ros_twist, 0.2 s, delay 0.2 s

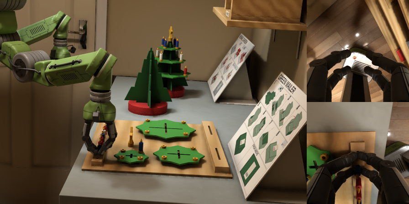R 227 -613 46, 0 1 -100, -84 54 1, 0, tips 18 -8 147, 18 6 147, -18 13 147, -18 -15 147. L 440 199 64, -1 0 -100, 35 -94 0, 26, tips 18 21 146, 18 -21 147, -18 -21 147, -18 21 147. Base. Camera -411 -1868 578, 53 81 -26, 84 -53 6

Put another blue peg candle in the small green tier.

right_twist: {linear: {x: 0.003, y: 0.003, z: 0.020}, angular: {x: 0.00, y: 0.00, z: 0.00}}
right_gripper: {position: 0.000}
right_thumb: {thumb_x: 0.000, thumb_y: -0.009, thumb_z: 0.001}
right_index: {index_x: 0.000, index_y: 0.005, index_z: 0.005}
right_middle: {middle_x: 0.000, middle_y: 0.002, middle_z: 0.005}
right_ring: {ring_x: 0.000, ring_y: -0.004, ring_z: 0.003}
left_twist: {linear: {x: 0.000, y: 0.000, z: 0.000}, angular: {x: 0.00, y: 0.00, z: 0.00}}
left_gripper: {position: 0.026}
left_thumb: {thumb_x: 0.000, thumb_y: 0.000, thumb_z: 0.000}
left_index: {index_x: 0.000, index_y: 0.000, index_z: 0.000}
left_middle: {middle_x: 0.000, middle_y: 0.000, middle_z: 0.000}
left_ring: {ring_x: 0.000, ring_y: 0.000, ring_z: 0.000}
cmd_vel: {linear: {x: 0.000, y: 0.000}, angular: {z: 0.00}}
